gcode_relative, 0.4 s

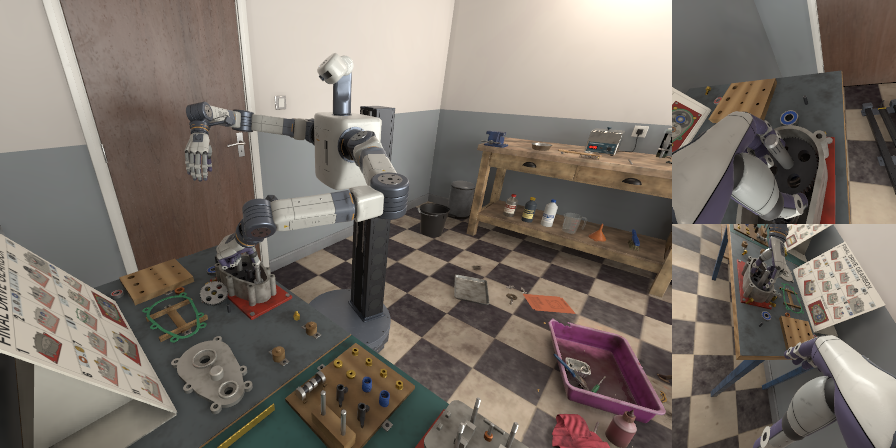R 569 -42 1073, 0 -1 -100, 27 96 -1, 96, tips 15 -12 123, 21 106 124, 4 106 125, -13 107 122, -28 104 102. L 532 380 915, -19 -24 -95, -77 64 -1, 41, tips 15 -8 125, 15 -85 126, 7 -44 73, -10 -41 64, -22 -40 58. Base. Camera 621 1167 1379, -39 -82 -41, -91 42 1

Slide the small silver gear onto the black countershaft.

T2 G91 G1 X0.1 Y0.1 Z64.0
T2 M100 (middle) 0.0 0.1 1.1
T2 M100 (ring) 0.0 1.0 1.5
